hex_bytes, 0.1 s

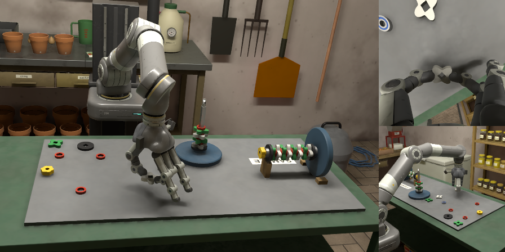R -51 654 1054, 0 100 0, 84 0 -55, 29, tips 0 -28 158, 30 109 170, 0 25 160, -30 109 169. Base. Camera 713, 4 41 91, 100 -9 0

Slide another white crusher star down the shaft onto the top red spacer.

8C37F97247F77FD7D0E738008008008008008008008008008007EE7FE800800800
